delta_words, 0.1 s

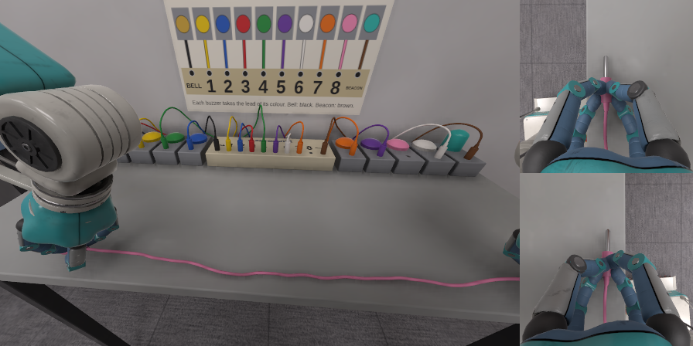R 381 239 112, 56 82 -4, -64 40 -66, 4, tips 0 -2 119, 6 0 120, 0 15 121, -14 0 121. L -273 239 161, -56 83 4, -53 -39 75, 10, tips 0 7 122, 7 0 121, 0 -17 122, -17 0 121. Base. Head 0 35. Camera 278, 0 57 82, 100 0 0

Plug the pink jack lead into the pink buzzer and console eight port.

R left 5 up 20 away 1 tipaway 0 close 4t500512492i478500484m500478486r521500486 L right 4 up 20 tipaway 0 close 10t500493496i492500495m500510495r508499496
